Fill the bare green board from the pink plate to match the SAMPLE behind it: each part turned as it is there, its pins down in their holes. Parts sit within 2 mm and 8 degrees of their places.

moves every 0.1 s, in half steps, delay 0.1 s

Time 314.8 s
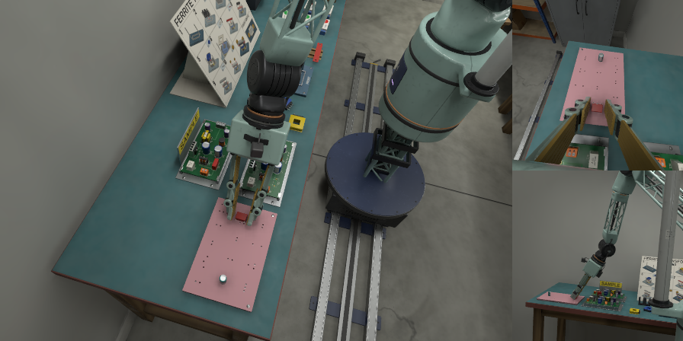C557 R505682341486587452404500528037e555499406

hold
hold
hold
hold
hold
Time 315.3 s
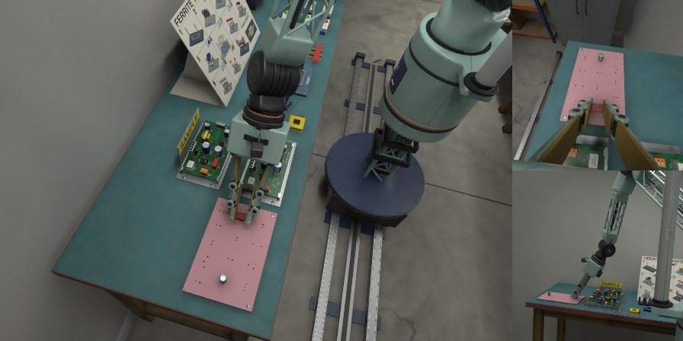C557 R505682341486587452404500528026e555499406

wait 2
R500496500
R500492500
R500488500
R500490500
R500494500
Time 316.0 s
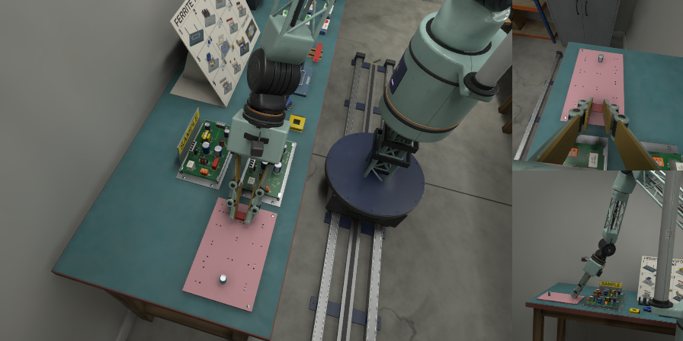C557 R505680341486586452404500528026e556498406

hold
R500506500
R500512500
R500512500
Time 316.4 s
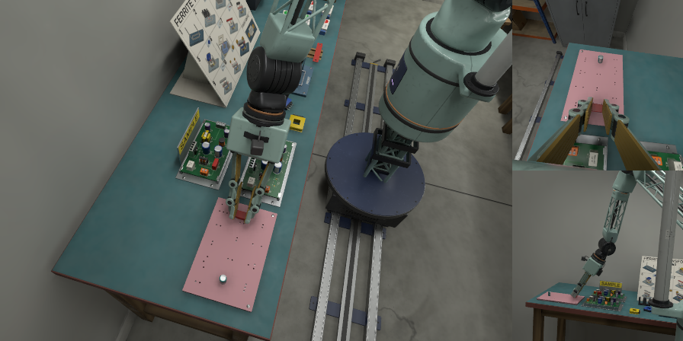C557 R505680341486587452404500528026e556498406

R500508500
R500504500
hold
hold
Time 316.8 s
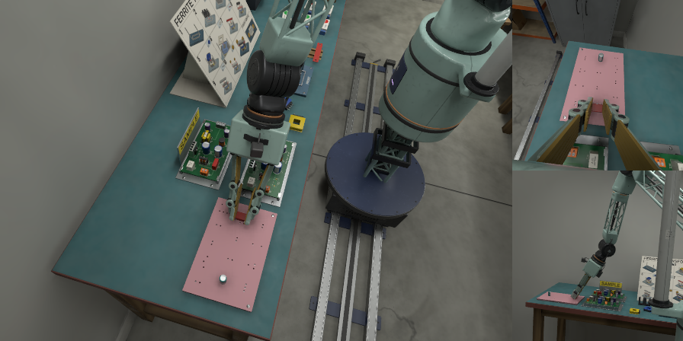C557 R505682341486586452404500528026e555499406

R500500500500500500510
hold
hold
hold
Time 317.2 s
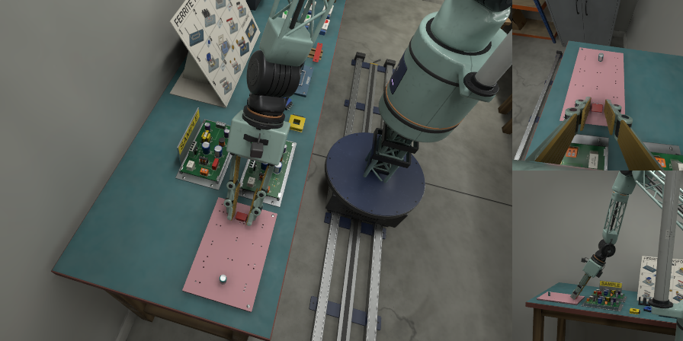C557 R505682341486587452404500528036e555499406

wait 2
R500492500500500500517
R500484500
R500478500
R500480500
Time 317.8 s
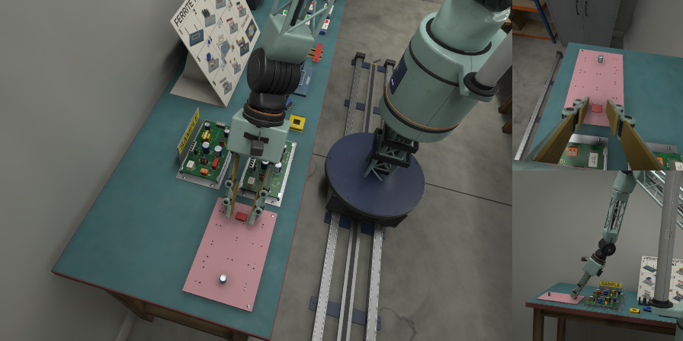C557 R505680341486586452404500528051e556498406

R500486500
R500492500
R500498500500498500500
hold
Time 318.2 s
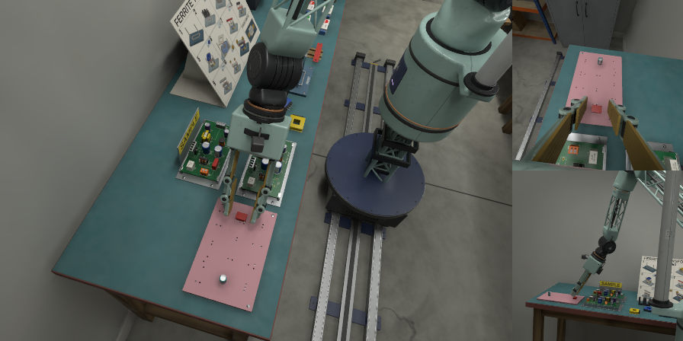C557 R505677341486587452404500528053e557496407

hold
hold
R500510500500500500484
R500518500
R500520500
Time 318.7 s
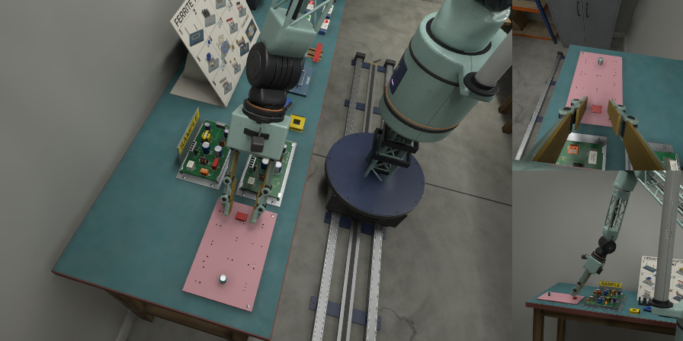C557 R505678341486587452404500527052e557496407

R500516500
R500512500
R500510500
hold
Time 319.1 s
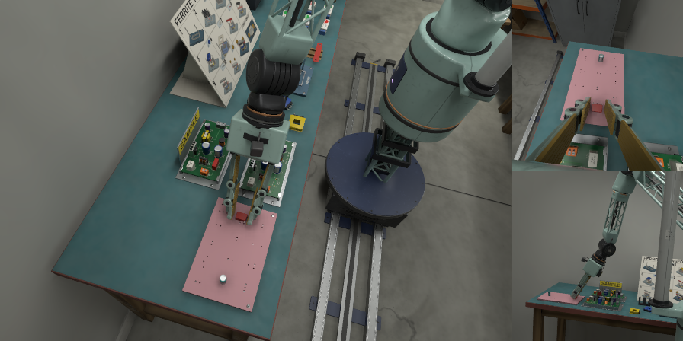C557 R505681341486587452404500527037e555499406

hold
hold
R500500500500500500463
hold
hold
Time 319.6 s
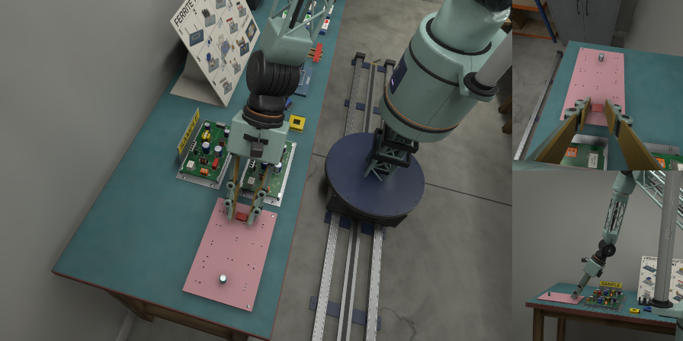C557 R505682341486587452404500527037e555499406

hold
hold
hold
R500496500
R500492500
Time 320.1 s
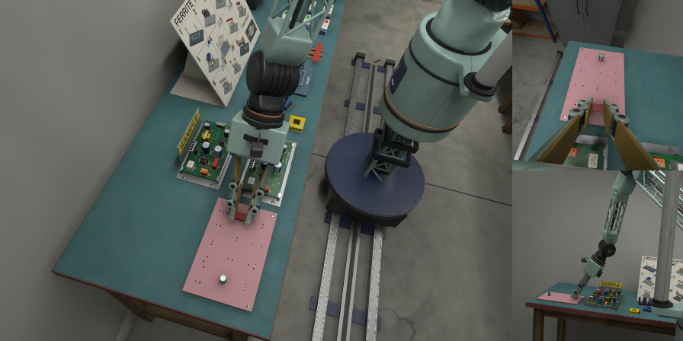C557 R505682341486587452404500527026e555499406

R500488500
R500490500
R500494500
hold
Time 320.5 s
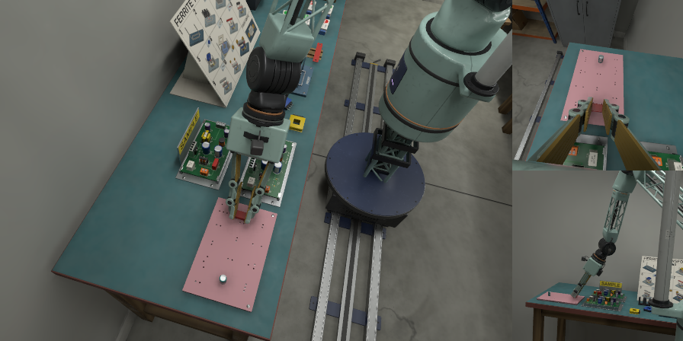C557 R505680341486587452404500527026e556498406

R500506500
R500512500
R500512500
R500508500
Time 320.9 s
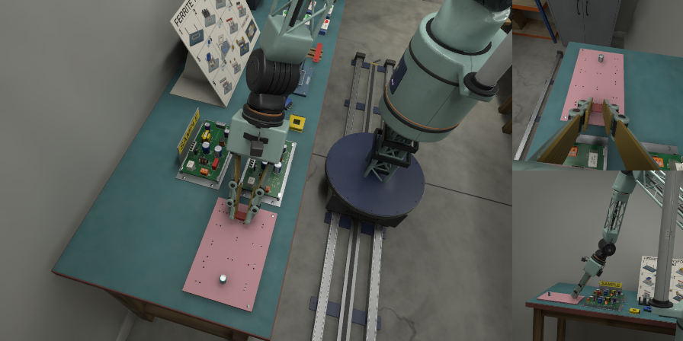C557 R505681341486587452404500527026e556499406

R500504500
hold
hold
R500500500500500500510
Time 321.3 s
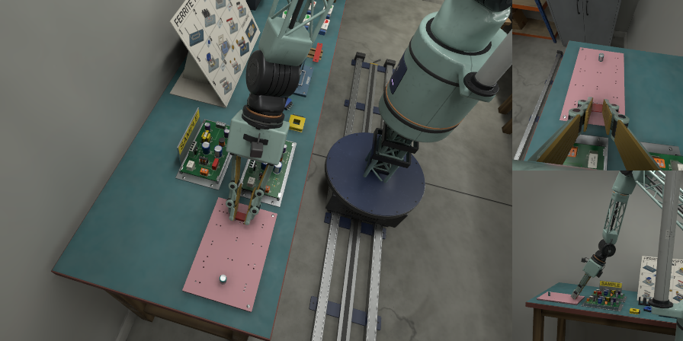C557 R505682341486587452404500527026e555499406

hold
hold
hold
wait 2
R500494500500500500517
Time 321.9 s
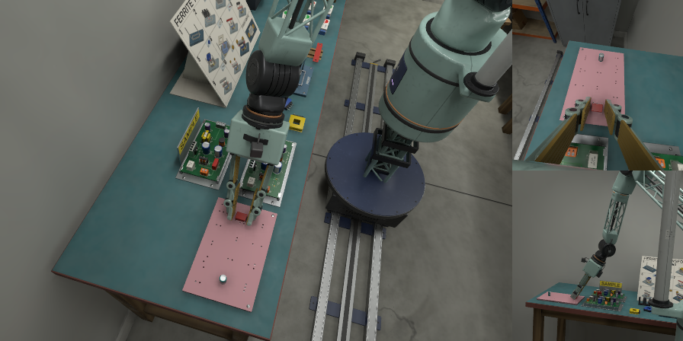C557 R505682341486587452404500527036e555499406

R500486500
R500480500
R500480500
R500486500
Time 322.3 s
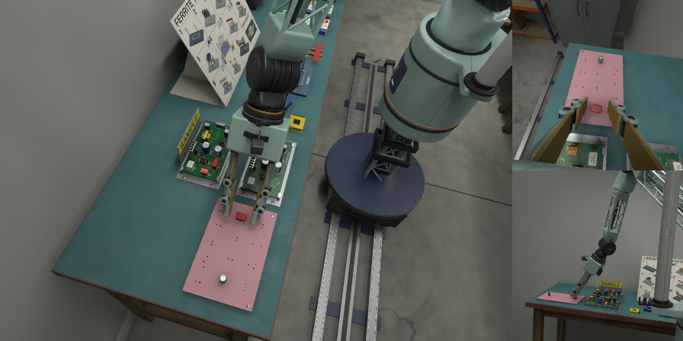C557 R505679341486586452404500527053e556498406

R500492500
R498496498
hold
hold
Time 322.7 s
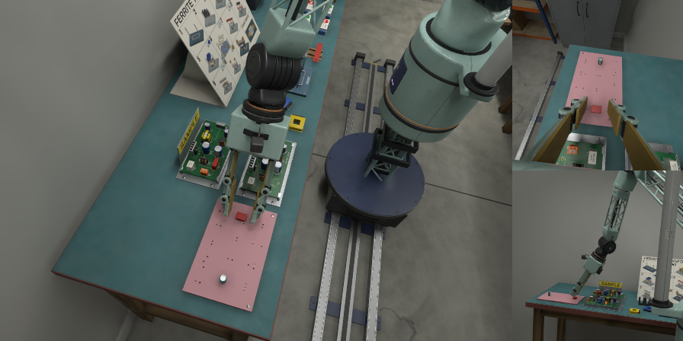C557 R505677341486587452404500527053e557496407

hold
R500510502500500500484
R502516502
R500520502
R500516500
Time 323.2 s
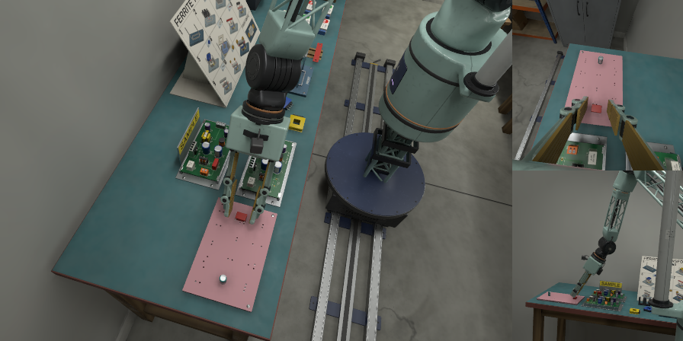C557 R505679341486587452404500527044e556497407

R500514500
R500510500
R500504500
hold
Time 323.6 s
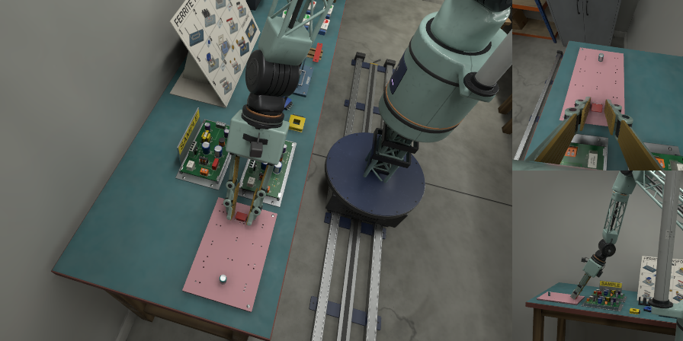C557 R505682341486587452404500527037e555499406

hold
R500500500500500500463
hold
hold
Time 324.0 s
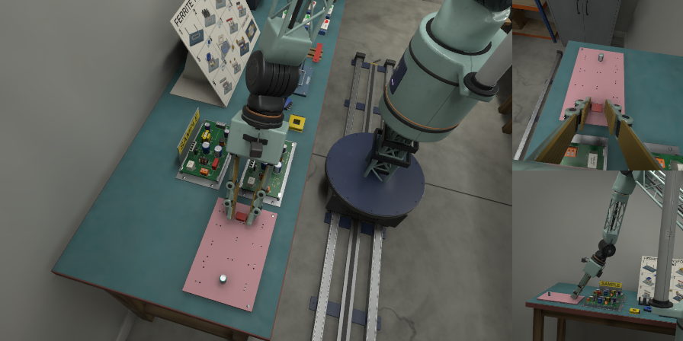C557 R505682341486587452404500527036e555499406

hold
hold
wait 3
R500494500
R500490500
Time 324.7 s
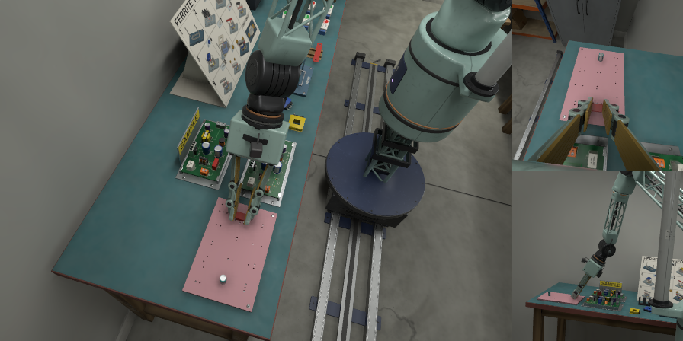C557 R505682341486587452404500527026e555500406

R500488500
R500490500
R502494500
R502500500
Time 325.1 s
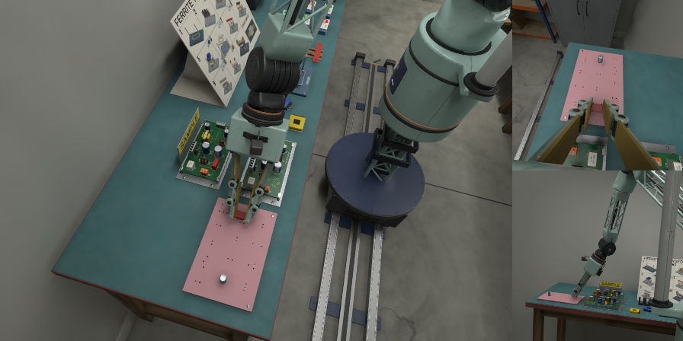C557 R505679341486587452404500527026e556498406

R502508500500502500500
R500512500
R500512500
R500510500
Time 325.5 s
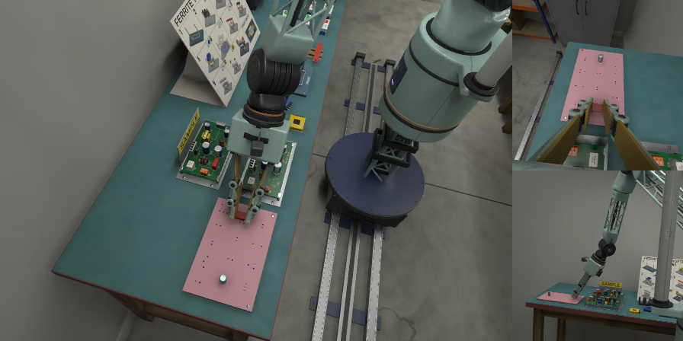C557 R505681341486587452404500528026e556498406

hold
hold
R500500500500500500510
hold
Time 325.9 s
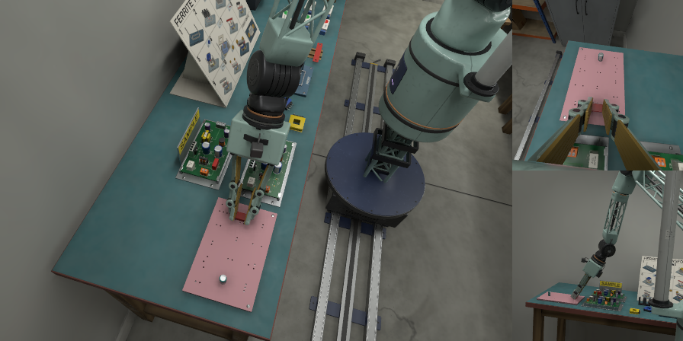C557 R505682341486587452404500528026e555499406

hold
hold
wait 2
R500494500500500500517
R500486500
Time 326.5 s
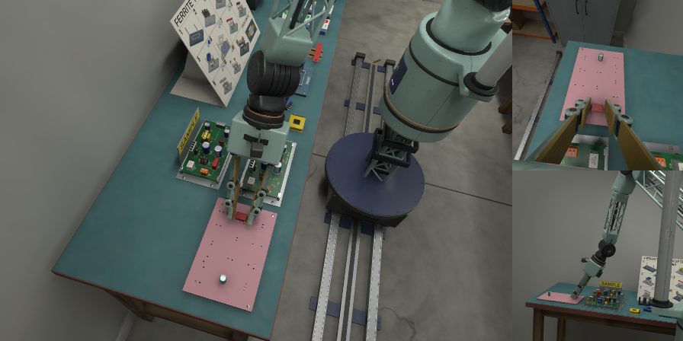C557 R505682341486587452404500528036e555499406

R500480500
R500482500
R500486498500498500500
R498490498
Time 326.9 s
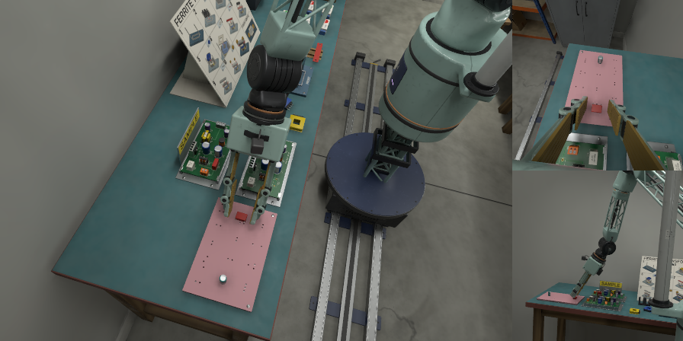C557 R505678341486587452404500528053e557497407

R498494500
hold
hold
hold
R500508500500500500484
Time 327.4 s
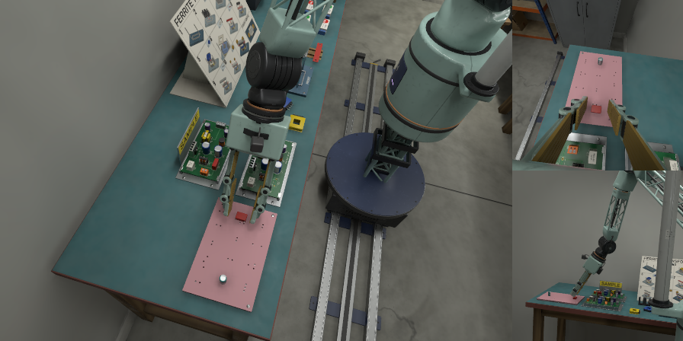C557 R505677341486587452404500527053e557496407

R500516500
R500520500
R500516500
R500512502
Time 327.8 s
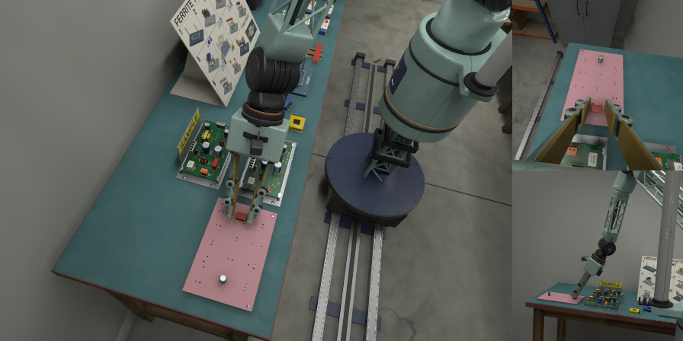C557 R505680341486587452404500527037e556498406

R500510500
hold
hold
hold
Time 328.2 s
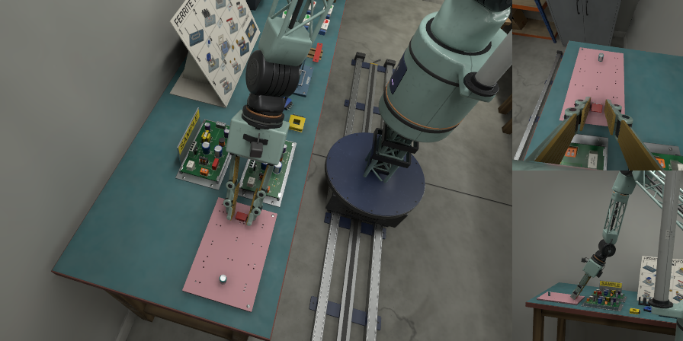C557 R505682341486587452404500527037e555499406

R500500500500500500463
hold
hold
hold
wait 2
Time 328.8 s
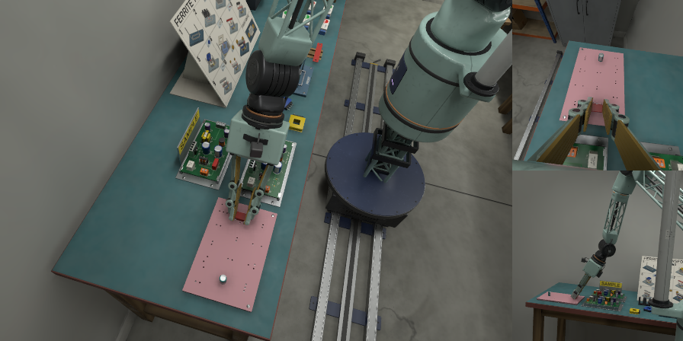C557 R505682341486587452404500527026e555499406

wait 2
R500496500
R500492500
R500488502
R500490500
R502494500
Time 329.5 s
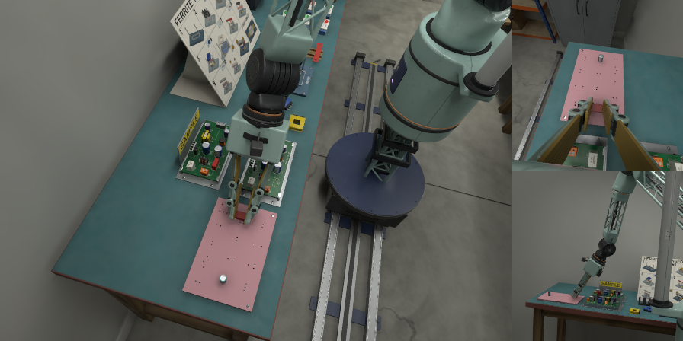C557 R505680341486586452404500528026e556498406

R502500498
R500506498
R500510498
R500512500
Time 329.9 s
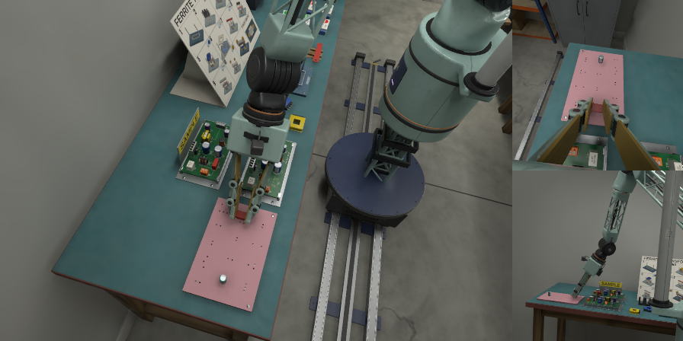C557 R505680341486587452404500527026e556498406

R500508500
hold
R500502500
hold
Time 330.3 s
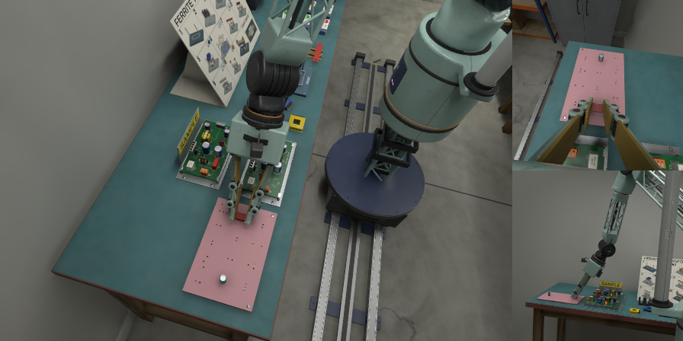C557 R505682341486586452404500527026e555499406

hold
R500500500500500500510
hold
hold
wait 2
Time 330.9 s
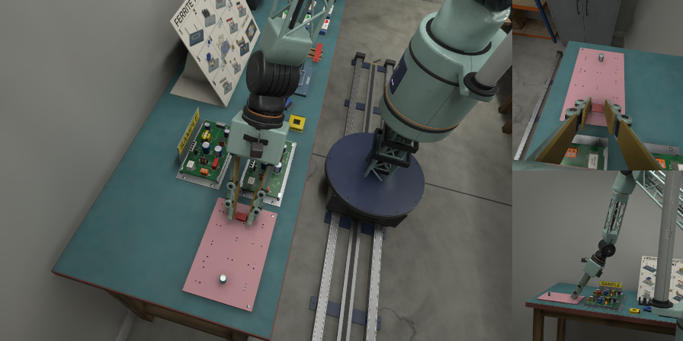C557 R505682341486587452404500527036e555499406

hold
R500494500500500500517
R500486500
R500482500
R500482500
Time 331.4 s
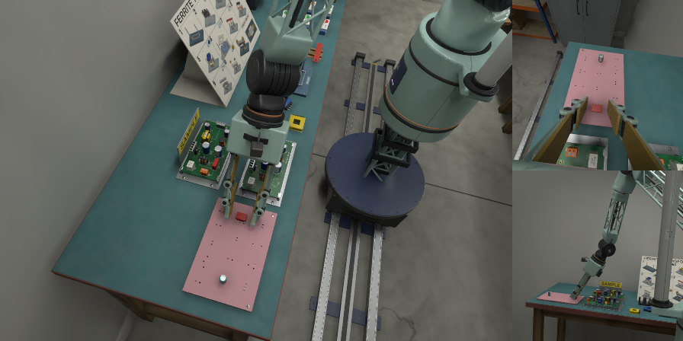C557 R505680341486586452404500527053e556498406

R500486500
R500490500
hold
R498498500
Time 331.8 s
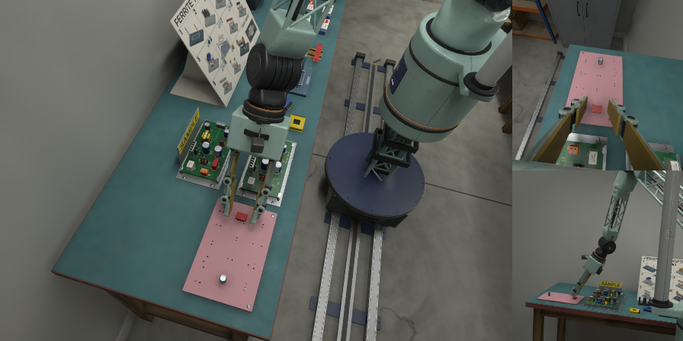C557 R505677341486587452404500527053e557496407

R500498500
hold
hold
hold
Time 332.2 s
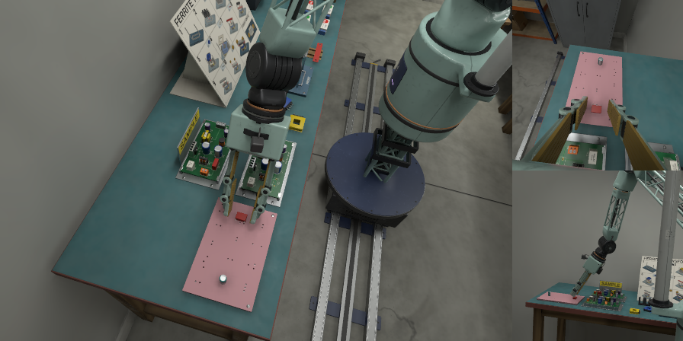C557 R505677341486587452404500527053e557496407

R500508500500500500484
R500516500
R500520500
R500516500
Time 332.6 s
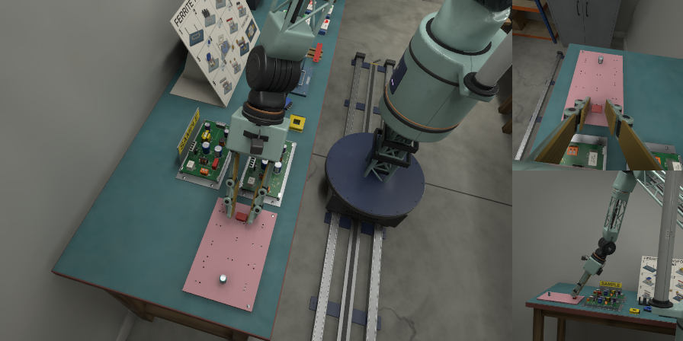C557 R505679341486587452404500527037e557497407

R500512502
R500510500
hold
R500502500
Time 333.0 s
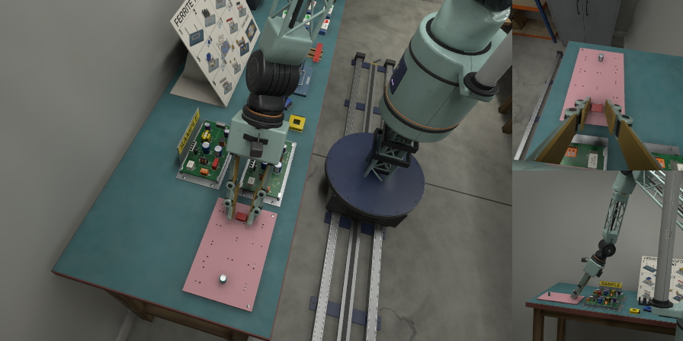C557 R505682341486586452404500527037e555499406

hold
R500500500500500500463
hold
hold
hold
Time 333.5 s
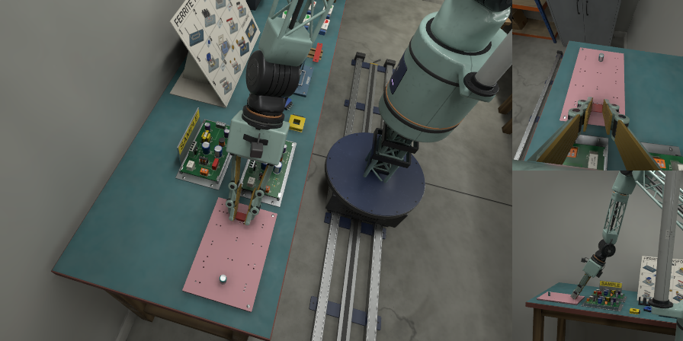C557 R505682341486587452404500527026e555499406

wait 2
R500496500
R500492500
R500488500
R500490500
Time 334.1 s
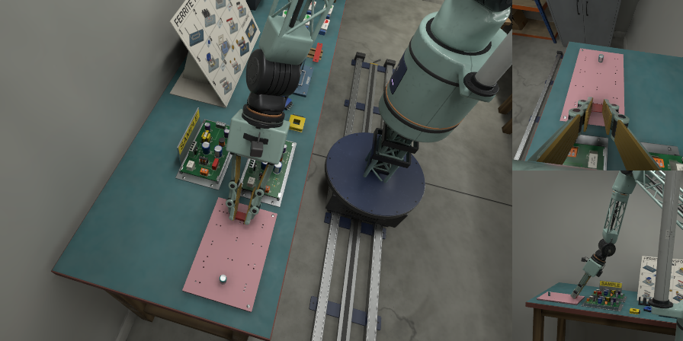C557 R505681341486586452404500527026e555499406

R500494500
hold
R500506500
R500512500
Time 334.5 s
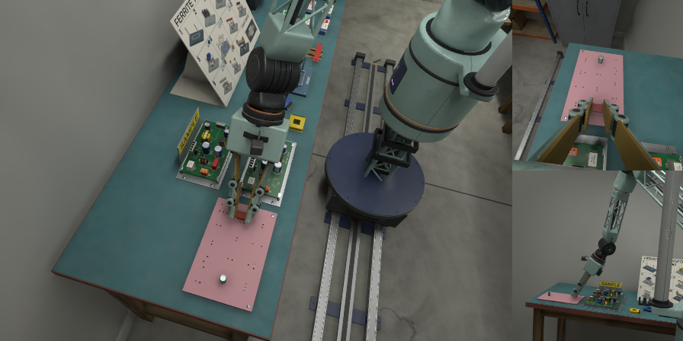C557 R505680341486587452404500527026e556498406

R500512500
R500508500
R500504500
hold
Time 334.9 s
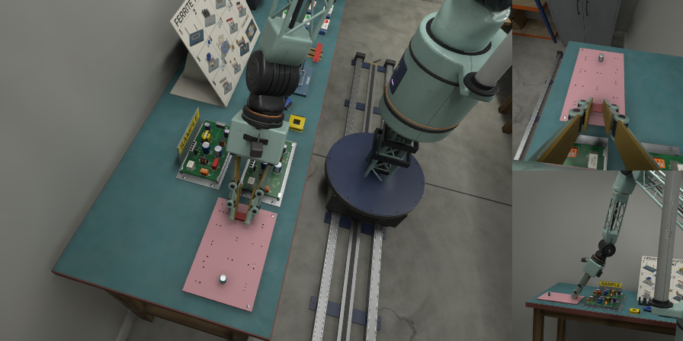C557 R505682341486586452404500527026e555499406

hold
R500500500500500500510
hold
hold
hold
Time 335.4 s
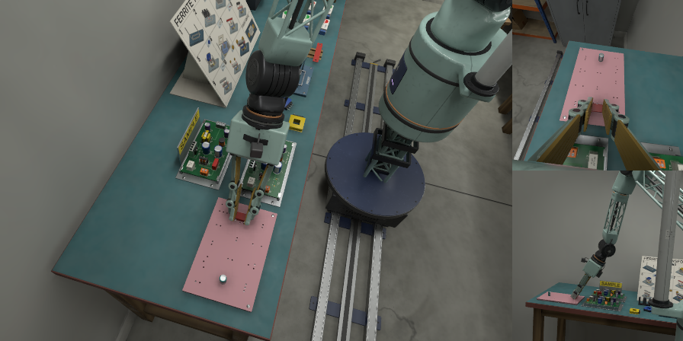C557 R505682341486587452404500527029e555499406

hold
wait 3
R500492500500502500517
R500484500
R502478500500500500500
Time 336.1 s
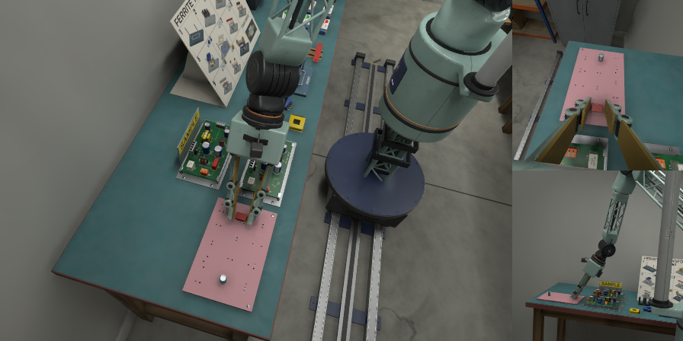C557 R505681341486586452404500528036e555499406

R500480500
R500486500
R498492500
hold
